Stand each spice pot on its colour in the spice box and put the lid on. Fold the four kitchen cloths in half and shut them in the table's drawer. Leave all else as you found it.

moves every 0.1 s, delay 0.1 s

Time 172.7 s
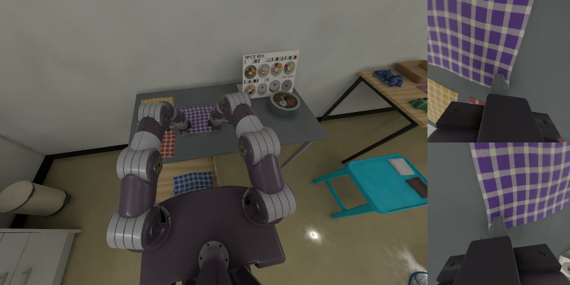C558 R504695398491595530484469594000e522586339 L457694393502595531517530406000e455587329 E490558

R504502473492500498500 L504503472492500500500
R504502474492500498500 L504503472492500500500
R504502474493500498500 L503503472492500500500
R504502473493500498500 L503503472492500500500
R504502473492500498500 L504503471492500500500
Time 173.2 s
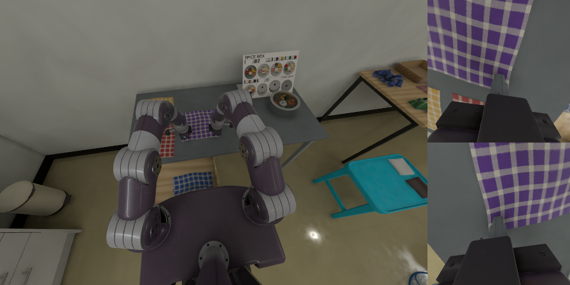C558 R506695386494598519483481597000e522582337 L459694381501598520517519403000e456583327 E490558

R504502473492500498500 L504503472492500500500
R504502473493500498500 L504503472492500500500
R504502473493500498500 L503503472492499500500
R504502474493500498500 L503503472492499501500
R503502476493500498500 L503503475492500501500
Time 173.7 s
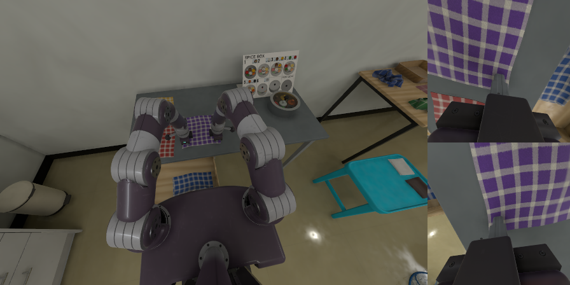C558 R508696373498600508482492598000e521579335 L461695368500600508518508402000e458580326 E490558

R503502479494500498500 L503503477493500500500
R503502483495500498500 L502502482495500500500
R502501487496500499500 L501502485496500500500
R501501491
hold
